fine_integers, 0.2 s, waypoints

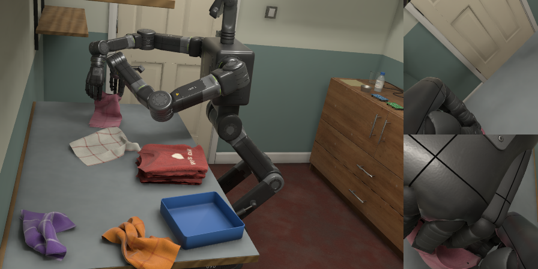R 553 -107 94, -2 -16 -99, 13 98 -16, 0, tips 16 42 123, 21 57 126, 4 56 126, -12 50 122, -27 52 109. L 453 -95 123, -1 -14 -99, 17 98 -14, 0, tips 15 -40 126, 18 -48 125, 5 -49 127, -12 -47 122, -28 -49 109. Base. Camera 603 1804 784, -26 -88 -40, -96 23 13
55347,-10680,9412,-2008,-31192,2590,0,1586,4204,12267,2131,5725,12570,382,5575,12559,-1223,5010,12165,-2745,5198,10905,45320,-9486,12300,2676,31222,-2167,0,1482,-3977,12595,1765,-4838,12473,530,-4941,12662,-1244,-4705,12194,-2768,-4879,10946,0,0,0

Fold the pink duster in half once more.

54972,-12280,9382,-1989,-31170,2625,0,1765,5811,11590,2015,4473,12154,432,5060,12294,-1224,5003,12166,-2738,5194,10905,44950,-11093,12281,2675,31198,-2205,0,1722,-6729,11452,1982,-3552,11935,515,-4005,12162,-1248,-4757,12199,-2735,-4913,10939,356,1316,0
